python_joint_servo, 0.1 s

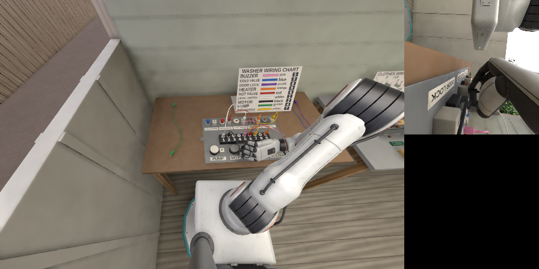R joints 50 38 120 6 107 100, 384 -78 44, 55 65 -53, -67 72 18, 0, tips 18 52 154, 26 80 158, 9 64 89, -14 61 79, -31 59 72. Torso joints 537. Base. Head 0 56. Camera 10 155 751, 55 0 -83, 0 -100 0
arm.servo_j([0.867, 0.657, 2.098, 0.100, 1.872, 1.742])
arm.gripper.move(0.000)
arm.move_thumb(0.018, 0.052, 0.154)
arm.move_index(0.026, 0.080, 0.158)
arm.move_middle(0.009, 0.064, 0.089)
arm.move_ring(-0.014, 0.061, 0.079)
arm.move_little(-0.031, 0.059, 0.072)
torso.move(0.537)
base.move(0.000, 0.000, 0.000)
head.move(0.000, 0.984)

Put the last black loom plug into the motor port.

arm.servo_j([0.870, 0.656, 2.100, 0.100, 1.871, 1.736])
arm.move_thumb(0.028, 0.079, 0.140)
arm.move_index(0.032, 0.051, 0.138)
arm.move_little(-0.031, 0.060, 0.072)
